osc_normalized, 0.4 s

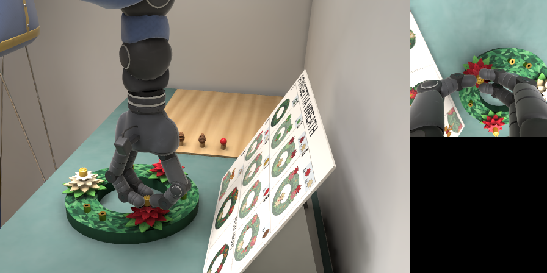R 649 -523 61, 0 0 -100, -94 34 0, 3, tips 0 -15 159, 15 10 160, -15 11 160. Base. Camera 798 -1172 476, -7 92 -40, 99 10 3

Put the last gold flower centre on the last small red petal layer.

[0.000, 0.001, -0.011, 0.000, 0.000, 0.000, 1.00, 0.000, 0.000, 0.000, 0.000, 0.000, 0.000, 0.000, 0.000, 0.000, 0.000, 0.000, 0.000]
